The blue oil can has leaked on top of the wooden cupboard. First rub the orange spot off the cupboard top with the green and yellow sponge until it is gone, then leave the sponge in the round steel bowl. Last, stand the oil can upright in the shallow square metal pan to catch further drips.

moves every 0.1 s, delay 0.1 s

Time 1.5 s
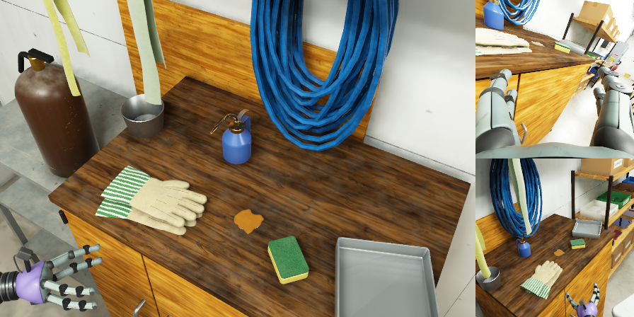C546 R420718378598507520521465409126t518426647i518574647m482574647r482426647e376701285

hold
R500498500
R500493500e500494500
R500487500e500487500
R500483500e500482500
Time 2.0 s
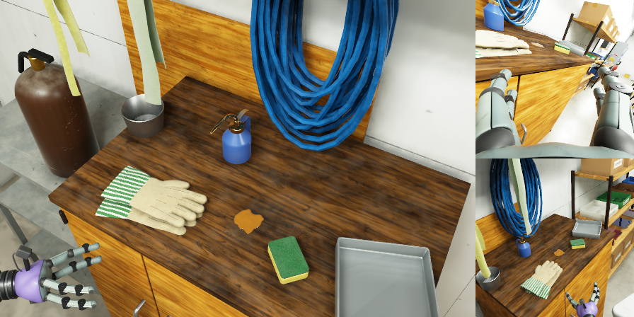C546 R420716378598507520521465409126t518426647i518574647m482574647r482426647e376700285

R500478500e500481500
R500475500e500480499
R500477500e500480499
R500480500e500480500
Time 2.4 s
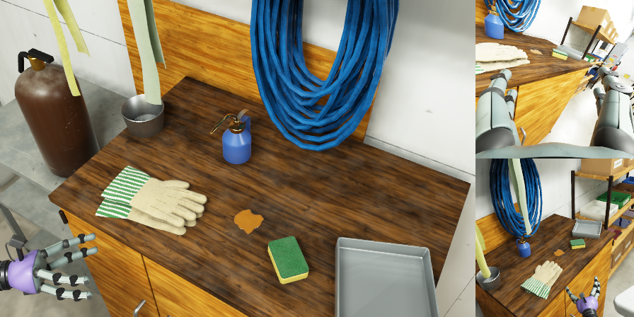C546 R420706378598507520521465409126t518426647i518574647m482574647r482426647e376692285

R500480500e500480500
R500480500e500480500
R500481499e500480500
R500481500e500480500
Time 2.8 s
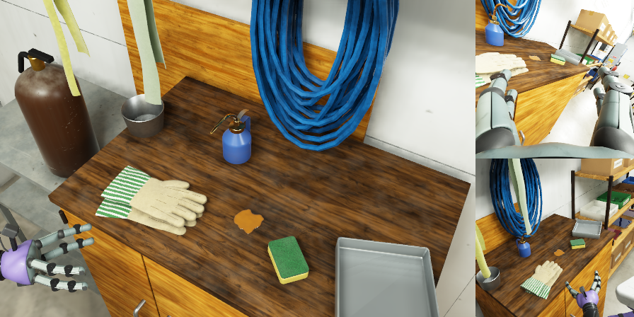C546 R420696378598507520521465409126t518426647i518574647m482574647r482426647e376681284

R500480500e500480500
R500480500e500480500
R500480500e500480500
R500480500e500480500
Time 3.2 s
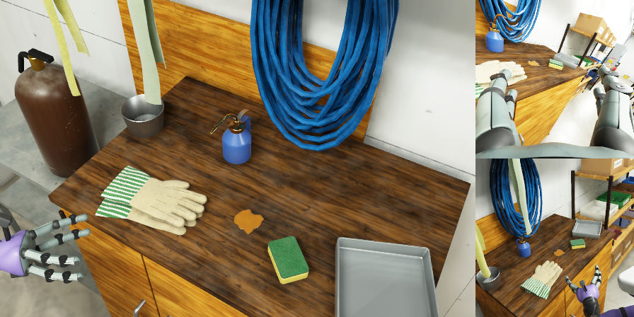C546 R420687378598507520521465409126t518426647i518574647m482574647r482426647e376672285

R500480500e500480500
R500480500e500480500
R500480500e500480500
R500483500e500480500
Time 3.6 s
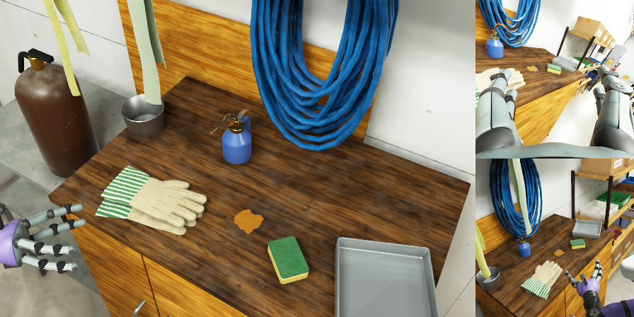C546 R420679378598507520521465409126t518426647i518574647m482574647r482426647e376665285

R500488499e500481501
hold
R500499500
hold
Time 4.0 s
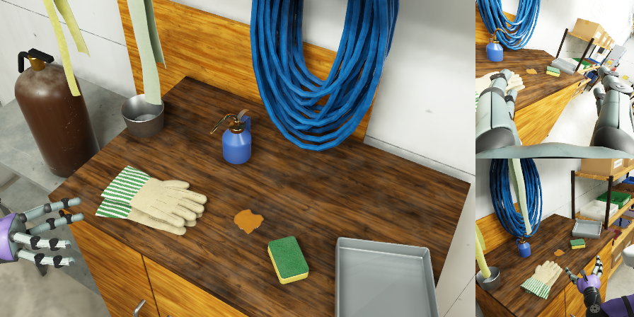C546 R420676377598507520521465409126t518426647i518574647m482574647r482426647e376658285

hold
hold
R508501505501500501500
R518504510503500503500
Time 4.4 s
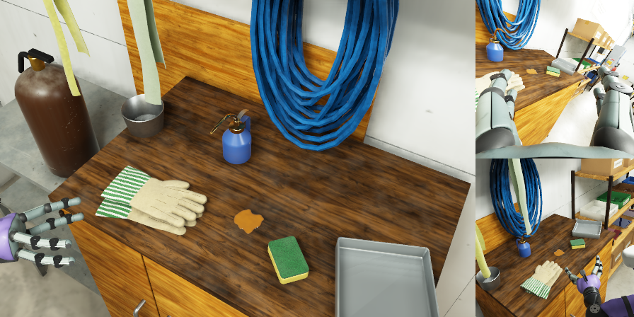C546 R421676378598507520521465409126t518426647i518574647m482574647r482426647e376658285

R528508515504500504500
R534510518505500504500
R543511519506500505500
R549512518508500506500
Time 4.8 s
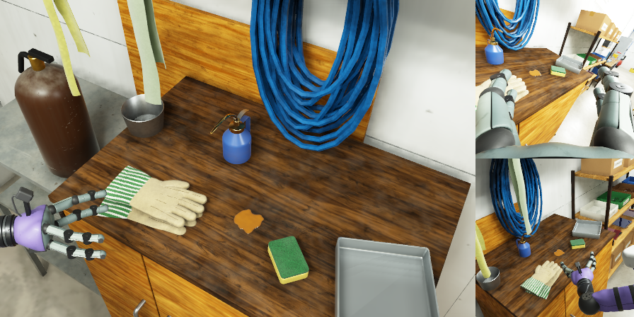C546 R434679385597512520522473406126t518426647i518574647m482574647r482426647e376657290

R553513515509499506500
R554512512509499505500
R555511507510498504500
R556511504511498505500
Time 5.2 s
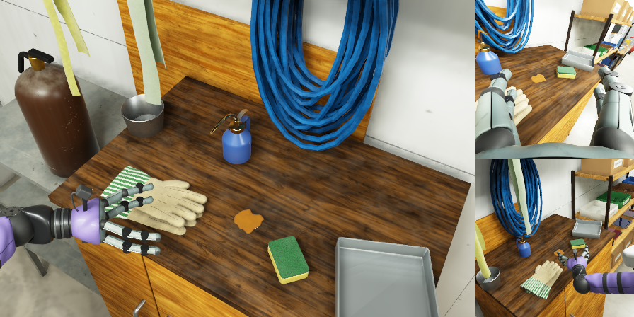C546 R458685392596517522524487404126t518426647i518574647m482574647r482426647e377655299

R556509500510497505500
R556507498510496504500t500503500i500497500m500497500r500503500
R553506495510495505500t500505500i500495500m500495500r500505500
R549504494510493505500t500505500
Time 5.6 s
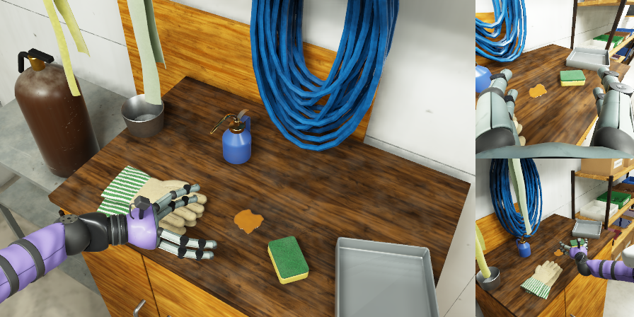C546 R482689392593521529529504404126t518428647i518572647m482572647r482428647e380653306

R543501493508492506500
R537500493506492507500t500506502i500490503m500490503r500510503
R530500495504491508500t500500499i500498500m500498500r500502500
R523499497502490508500t500503501i500494501m500494501r500506501
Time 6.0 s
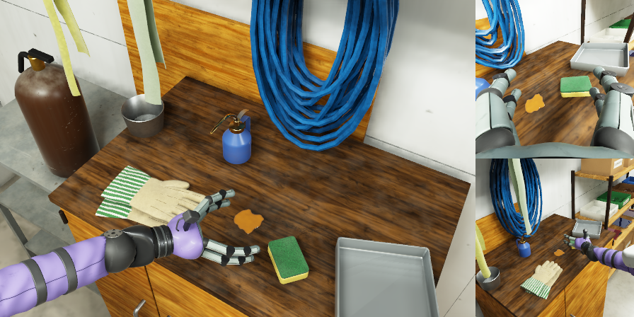C546 R502690390586527543540519410113t518435648i518564648m482564648r482436648e384653313

R514495501501492505500t500509502i500485502m500485502r500515502
R507496502500495504500t500499500i500503499m500503499r500497499
R505501500498497505500t500496498e502500510
R506503498498497505500t500494498
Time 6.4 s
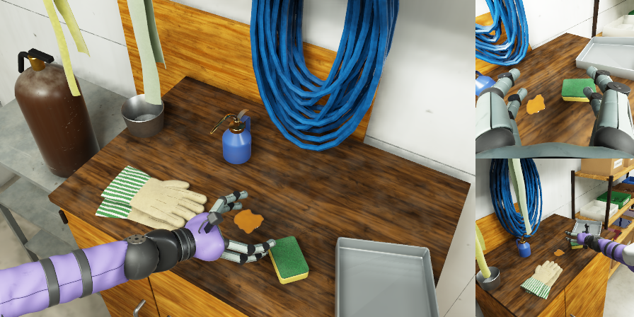C546 R506689391580533551546522414107t518437648i518560649m482560649r482440649e386652316

R508503497497497506500
R507499501497496506500
R507500504495494509500
R510502503491495512500
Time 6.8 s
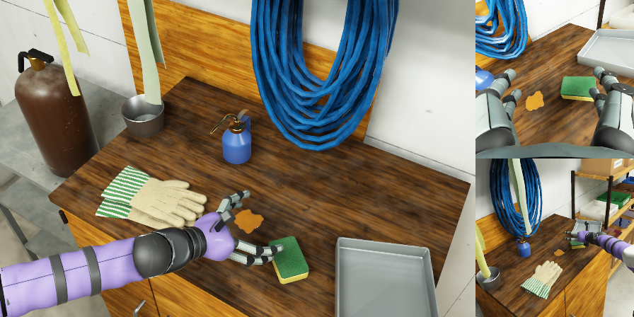C546 R508691391573542554549522416118t518433647i518566647m482566647r482434647e389653319

R513504502489497514500
R514505501487498514500
R515506500486500513500e532510522
R517507498486504513500
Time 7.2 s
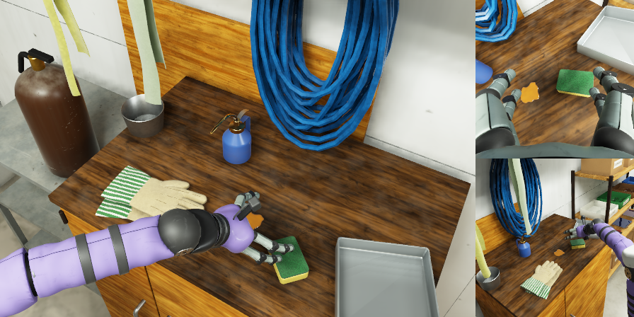C546 R514694392560565547549517414118t518433647i518566647m482566647r482434647e399655328

R519509495486507513500
R518511497487508512500
R517512496489508510500
R513511496491507507500
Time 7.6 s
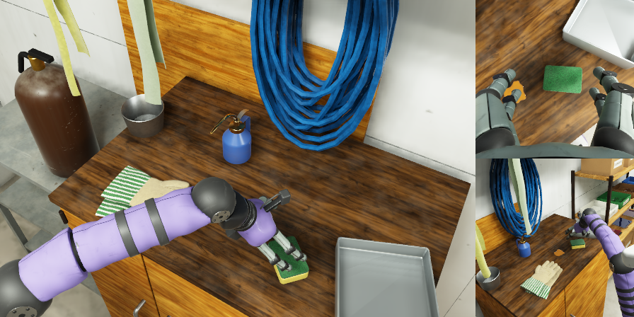C546 R522699390549583526537507407118t518433647i518566647m482566647r482434647e414663339

R509509497493506505500
R505506498495504503500
hold
hold
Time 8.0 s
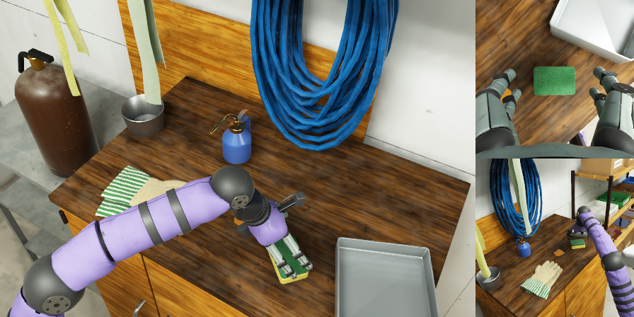C546 R525702388545588514530500404118t518433647i518566647m482566647r482434647e424670347

hold
hold
R502507501500501501500
R503513502
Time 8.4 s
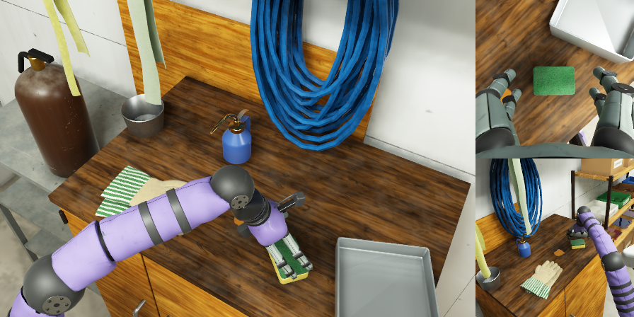C546 R525702388545588514530500404118t518433647i518566647m482566647r482434647e424670347

R504518503
R502520502
R501520501
R501518501t500504500i500498500m500498500r500502500
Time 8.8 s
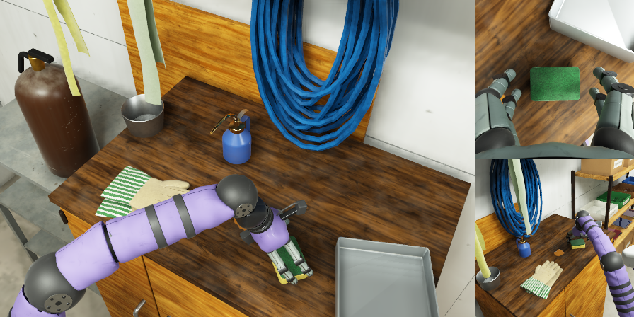C546 R526711389545589513529500404118t518433647i518566647m482566647r482434647e424670347

R500515500t500510500i500493500m500493500r500507500
R499511500t500512500i500489500m500489500r500511500
R499506499t500509500i500490500m500490500r500510500
Rt500506500i500490500m500489500r500510500
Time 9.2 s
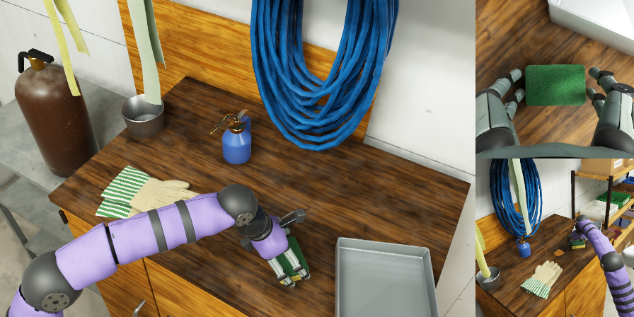C546 R526717389545589513529500404098t518444647i518558647m482558647r482442647e423670348

Rt500504500i500489500m500489500r500511500
R500499500t500505500i500490500m500489500r500511500
Rt500506500i500496500m500496500r500504500
Rt500508500i500496500m500496500r500504500
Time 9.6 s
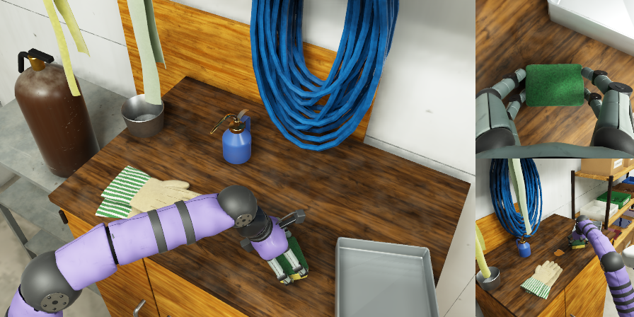C546 R526717389545588513529500404082t518450647i518547647m482549647r482450647e422669348

Rt500501500m500496500r500504500
Rt500501500
Rt500502500
Rt500504500m500495500
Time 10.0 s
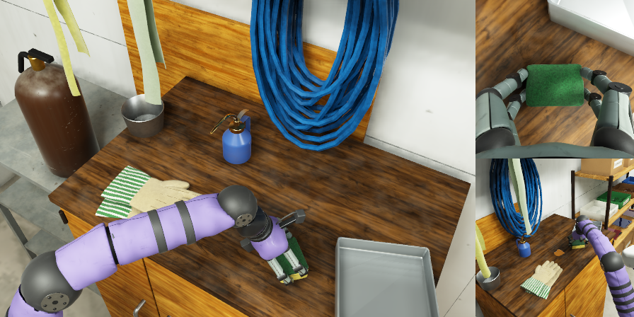C546 R526717389545588513529500404079t518452647i518546647m482550647r482450647e422670348

hold
Rt500503500r500500499
hold
Rm500495500
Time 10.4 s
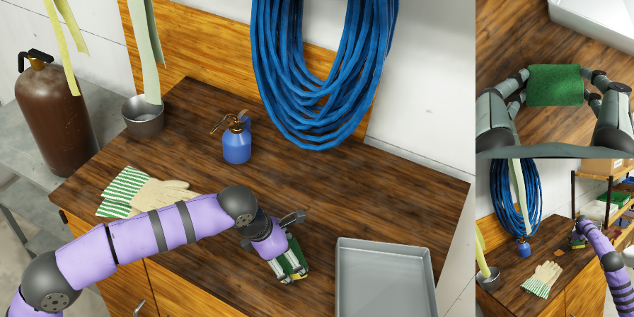C546 R526717389545588513529500404076t518454647i518546647m482549647r482449646e422670348

Ri500501500r500502501
R500499500t500501500i500496500m500496500r500506501
R498492503t500506500i500489499m500489500r500514501
R495485507t500511499i500482498m500482499r500520499
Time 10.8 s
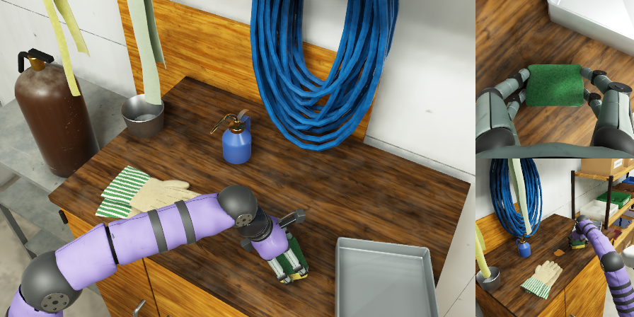C546 R526717389545589513529500404075t518455647i518546647m482549647r482449647e422670348

R488482516t500512499i500482498m500481499r500520499
R481485525t500511499i500486498m500483498r500518498
R476492533t500508499i500491499r500514498
R474499536i500496500m500490499r500510499
